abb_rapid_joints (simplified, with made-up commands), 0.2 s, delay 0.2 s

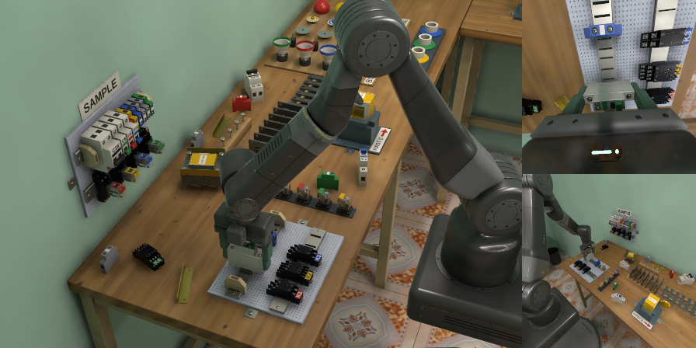R joints -29 43 94 0 43 -60, 499 166 53, 0 -1 -100, -100 2 0, 79. Torso joints 465. Base. Camera 62 1037 1058, 32 -71 -63, -92 -39 -3
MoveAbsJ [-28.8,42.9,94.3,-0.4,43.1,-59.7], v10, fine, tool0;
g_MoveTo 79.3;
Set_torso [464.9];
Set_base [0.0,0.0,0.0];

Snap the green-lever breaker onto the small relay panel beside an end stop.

MoveAbsJ [-28.9,45.2,94.5,-0.5,40.6,-59.7], v50, fine, tool0;
g_MoveTo 69.4;
Set_base [-0.1,0.0,0.0];
